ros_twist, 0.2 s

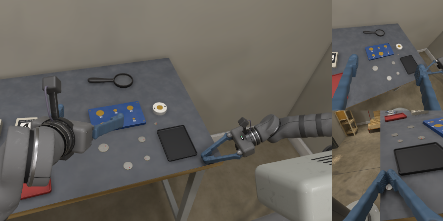R 453 -129 18, 3 93 -37, 100 -3 0, 0. L 452 235 344, 71 -42 -56, -49 -87 5, 124. Camera -3 270 854, 61 -30 -73, -34 -93 10

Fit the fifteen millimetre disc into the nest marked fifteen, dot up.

right_twist: {linear: {x: -0.001, y: -0.040, z: 0.000}, angular: {x: 0.00, y: 0.00, z: 0.00}}
right_gripper: {position: 0.000}
left_twist: {linear: {x: 0.000, y: 0.000, z: 0.000}, angular: {x: 0.00, y: 0.00, z: 0.00}}
left_gripper: {position: 0.124}
